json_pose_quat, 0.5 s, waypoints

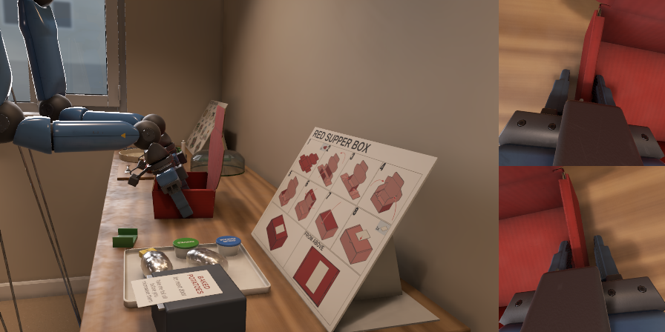R 528 -111 25, 46 1 -89, 2 -100 0, 36. L 524 122 22, 44 1 -90, 2 -100 0, 36. Base. Camera 527 -1199 359, 15 97 -19, 99 -14 4
{"right": {"position": [0.528, -0.111, 0.025], "rotation": [0.004, -0.971, -0.011, -0.238], "gripper": 0.036}, "left": {"position": [0.524, 0.122, 0.022], "rotation": [0.001, -0.974, -0.013, -0.226], "gripper": 0.036}, "base": [0.000, 0.000, 0.000]}

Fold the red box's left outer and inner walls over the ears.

{"right": {"position": [0.529, -0.111, 0.019], "rotation": [0.003, -0.970, -0.010, -0.241]}, "left": {"position": [0.525, 0.123, 0.031], "rotation": [0.003, -0.970, -0.014, -0.244]}}
